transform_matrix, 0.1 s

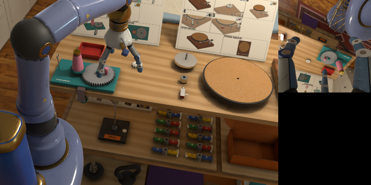R 278 -197 211, 0 -1 -100, 10 100 -1, 142, tips 0 -80 147, 69 40 147, -69 40 147. Base. Camera -631 -345 966, 72 5 -69, 14 -99 8
matrix: -0.995 0.098 -0.003 0.278 0.098 0.995 -0.005 -0.197 0.002 -0.006 -1.000 0.211; gripper: 0.142; thumb: 0.000 -0.080 0.147; index: 0.069 0.040 0.147; middle: -0.069 0.040 0.147
base: 0.000 0.000 0.000

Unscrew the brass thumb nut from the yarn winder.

matrix: -0.970 0.245 -0.002 0.297 0.245 0.970 0.000 -0.175 0.002 0.000 -1.000 0.208; gripper: 0.122; thumb: 0.000 -0.069 0.147; index: 0.059 0.034 0.147; middle: -0.061 0.035 0.147
